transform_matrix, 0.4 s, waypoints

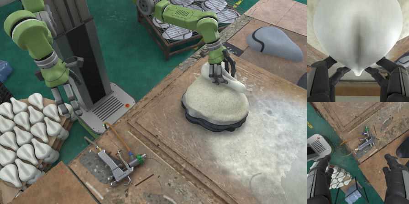R 543 -349 339, 21 5 -98, 84 -53 15, 126, tips 18 -74 147, 18 74 147, -18 74 147, -18 -74 147. L 816 210 188, 58 0 -81, 1 100 0, 63, tips 18 40 146, 18 -38 146, -18 -25 146, -18 25 146. Camera 1037 -480 931, -40 41 -82, 72 69 -1
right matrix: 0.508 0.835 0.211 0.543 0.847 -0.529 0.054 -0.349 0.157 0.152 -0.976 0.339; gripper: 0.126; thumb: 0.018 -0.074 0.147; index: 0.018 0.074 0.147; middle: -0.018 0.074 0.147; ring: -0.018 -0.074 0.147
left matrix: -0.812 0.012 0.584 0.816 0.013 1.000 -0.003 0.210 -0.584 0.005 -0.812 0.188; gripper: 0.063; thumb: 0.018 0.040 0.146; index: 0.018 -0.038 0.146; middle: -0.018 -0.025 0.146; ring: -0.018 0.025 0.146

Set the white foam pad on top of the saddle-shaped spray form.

right matrix: 0.508 0.835 0.212 0.543 0.847 -0.529 0.053 -0.349 0.157 0.153 -0.976 0.339
left gripper: 0.064; thumb: 0.018 0.041 0.146; index: 0.018 -0.039 0.146; middle: -0.018 -0.026 0.146; ring: -0.018 0.027 0.146
